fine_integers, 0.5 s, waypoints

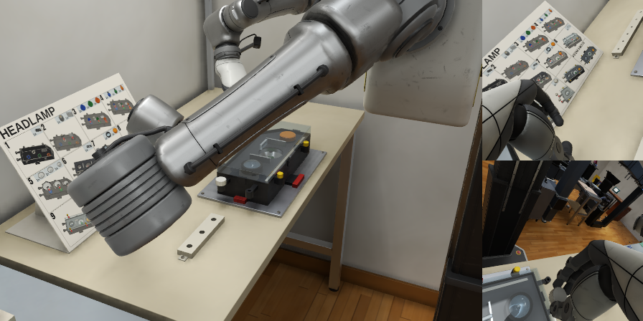R 459 -123 203, 1 0 -100, -63 77 0, 17, tips 16 34 134, 26 68 136, 7 67 135, -11 47 60. L 534 181 143, 0 0 -100, -88 48 0, 13, tips 16 -30 122, 18 -72 123, 7 -47 80, -11 -44 71. Base. Camera -32 906 694, 38 -80 -47, -90 -43 -1
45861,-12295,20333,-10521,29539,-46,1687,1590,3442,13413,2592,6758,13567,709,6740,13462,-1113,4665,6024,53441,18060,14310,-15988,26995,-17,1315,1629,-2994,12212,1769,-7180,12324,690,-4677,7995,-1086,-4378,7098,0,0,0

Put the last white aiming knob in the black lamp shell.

40772,-5801,15523,-19138,24949,-33,209,1695,4770,13008,2490,5926,13284,702,6285,13278,-1110,4596,6024,53440,18094,14301,-15989,27000,-33,1299,1585,-3019,12209,1781,-7206,12317,664,-4699,7942,-1084,-4378,7107,-9,0,-1
